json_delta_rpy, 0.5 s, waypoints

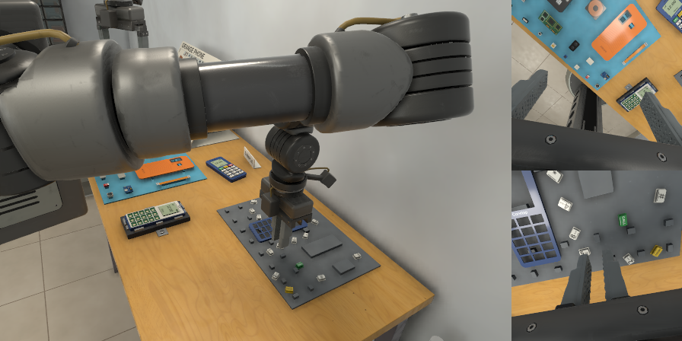R 455 -247 911, 0 1 -100, -17 -98 0, 15. L 381 264 1172, 0 0 -100, 39 -92 0, 110. Base. Camera 48 -606 1384, 58 64 -51, 76 -65 5

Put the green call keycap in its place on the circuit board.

{"right": {"position": {"x": 19.6, "y": -44.5, "z": -22.8}, "rotation": {"roll": -0.2, "pitch": -0.2, "yaw": 0.0}}, "left": {"position": {"x": 0.0, "y": 0.5, "z": 0.0}}, "base": {"forward": 0.1, "left": 0.0, "turn_left": 0.0}}
